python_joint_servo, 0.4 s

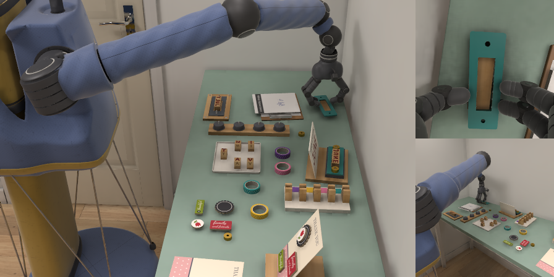R joints 107 -13 -125 52 -68 36 -30, 919 212 17, 0 0 -100, -99 -11 0, 40, tips 0 -32 158, 15 30 160, -15 30 160. Torso joints 525. Base. Camera 575 -1553 985, -5 84 -53, 100 3 -4
arm.servo_j([1.866, -0.225, -2.182, 0.908, -1.191, 0.631, -0.518])
arm.gripper.move(0.040)
arm.move_thumb(0.000, -0.032, 0.158)
arm.move_index(0.015, 0.030, 0.160)
arm.move_middle(-0.015, 0.030, 0.160)
torso.move(0.525)
base.move(0.000, 0.000, 0.000)

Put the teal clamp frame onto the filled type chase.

arm.servo_j([1.885, -0.224, -2.177, 0.909, -1.203, 0.644, -0.525])
arm.gripper.move(0.025)
arm.move_thumb(0.000, -0.029, 0.157)
arm.move_index(0.015, 0.027, 0.160)
arm.move_middle(-0.015, 0.028, 0.159)
